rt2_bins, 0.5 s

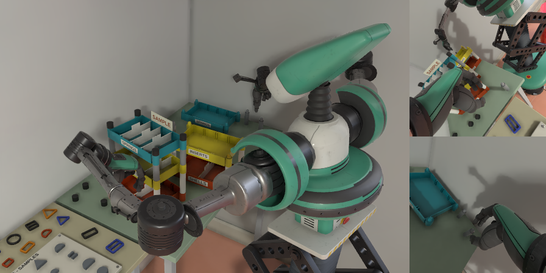R 525 -354 146, 5 -6 -100, 60 -80 8, 29, tips 15 25 124, 23 69 126, 7 69 125, -10 40 66, -21 39 60. L 381 381 196, 0 -10 -99, 12 99 -10, 24, tips 15 -27 124, 24 -66 126, 6 -67 125, -10 -41 66, -22 -39 59. Base. Camera -424 909 978, 59 -60 -53, -70 -72 3

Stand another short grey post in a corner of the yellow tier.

0 127 99 92 128 128 84 177 128 128 128 128 128 128 128 128 128 128 128 128 128 128 128 128 128 128 128 128 128 191 128 128 128 128 128 128 128 128 128 128 128 128 128 128 128 128 128 128
